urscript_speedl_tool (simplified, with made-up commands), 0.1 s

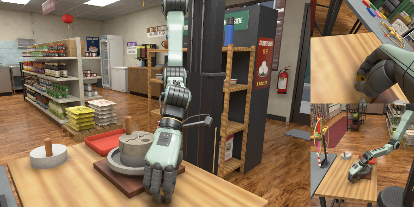R 34 351 514, 0 100 0, -39 0 -92, 18, tips 19 36 148, 27 73 150, 5 75 150, -16 68 145. Camera 371, 0 21 98, 100 0 0

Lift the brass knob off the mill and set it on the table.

speedl(in_tool([0.000, 0.000, 0.000, 0.00, 0.00, 0.00]), a=5)
rq_move(161)
set_thumb([-0.031, -0.292, 0.061])
set_index([0.002, 0.330, 0.000])
set_middle([-0.009, 0.241, 0.020])
set_ring([-0.010, 0.144, 0.020])
